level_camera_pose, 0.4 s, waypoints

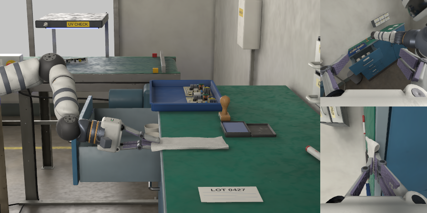R -17 467 1373, 98 18 2, -18 98 0, 3. L -824 232 1778, 93 11 -34, -35 41 -84, 120. Camera 1322, 0 26 97, 100 0 0
R496617593598518502482598500003 L294558695593511466465541416120

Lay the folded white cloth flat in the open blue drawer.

R486580608587544523457590489005
